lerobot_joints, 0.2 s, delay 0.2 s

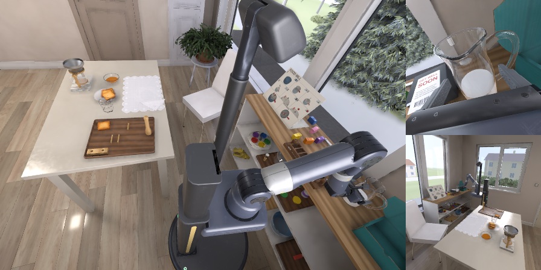R joints 0 58 92 0 -41 0, 703 1 156, 94 0 -33, 0 -100 0, 104. Torso joints 518. Base. Camera -243 -272 942, 17 65 -74, 99 -13 11
{"j1.pos": -0.1, "j2.pos": 58.3, "j3.pos": 92.4, "j4.pos": 0.5, "j5.pos": -41.2, "j6.pos": -0.2, "grip.pos": 94, "t1.pos": 517.6, "forward.pos": 0.0, "left.pos": 0.0, "turn_left.pos": 0.0}

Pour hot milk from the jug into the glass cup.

{"j1.pos": -0.1, "j2.pos": 62.1, "j3.pos": 85.4, "j4.pos": 0.4, "j5.pos": -38.0, "j6.pos": -0.2, "grip.pos": 94, "t1.pos": 517.7, "forward.pos": 0.0, "left.pos": 0.0, "turn_left.pos": 0.0}
